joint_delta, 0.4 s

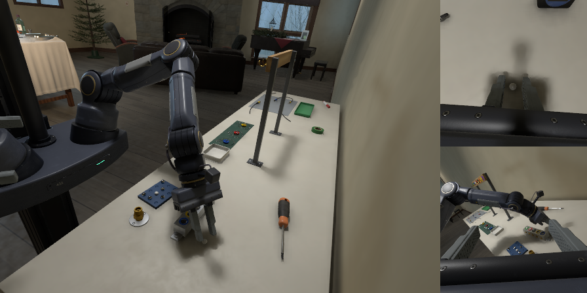R joints 44 2 1 131 71 81 56, 361 -218 279, 57 82 -7, 75 -56 -36, 110. L joints 1 64 31 80 104 -33 36, 636 -21 40, 46 -27 -85, -51 -86 0, 26. Torso joints 535. Camera 797 -365 493, -34 80 -49, 89 44 9

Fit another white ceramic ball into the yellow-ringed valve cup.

L498516484499479519520500
